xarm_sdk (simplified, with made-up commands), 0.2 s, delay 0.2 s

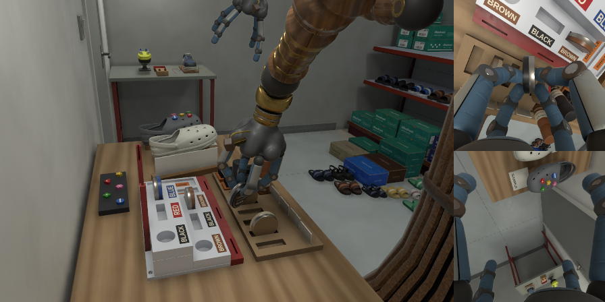R 591 -475 415, 37 -17 -91, 67 -63 39, 195, tips 0 -110 179, 109 0 179, 0 109 179, -109 0 179. L 583 70 129, 22 -10 -97, 97 4 22, 23, tips 0 23 177, 21 -3 177, 3 -21 176, -20 3 177. Camera 646 774 531, -3 -91 -40, -100 2 3
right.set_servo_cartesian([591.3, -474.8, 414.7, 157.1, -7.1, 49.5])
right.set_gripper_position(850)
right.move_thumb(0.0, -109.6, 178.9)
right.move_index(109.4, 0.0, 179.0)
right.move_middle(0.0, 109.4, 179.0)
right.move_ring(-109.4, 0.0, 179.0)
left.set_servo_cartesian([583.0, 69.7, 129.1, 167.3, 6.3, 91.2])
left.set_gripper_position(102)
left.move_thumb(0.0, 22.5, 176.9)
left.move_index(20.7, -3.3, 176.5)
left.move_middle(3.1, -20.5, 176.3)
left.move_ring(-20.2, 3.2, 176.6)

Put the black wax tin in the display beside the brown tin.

right.set_servo_cartesian([591.2, -474.8, 414.6, 157.1, -7.1, 49.6])
left.set_servo_cartesian([618.8, 76.2, 131.8, 167.8, 11.0, 108.5])
left.set_gripper_position(36)
left.move_thumb(0.5, 10.9, 170.8)
left.move_index(5.6, 10.8, 167.5)
left.move_middle(-8.0, -6.5, 168.3)
left.move_ring(-4.2, -9.8, 167.6)
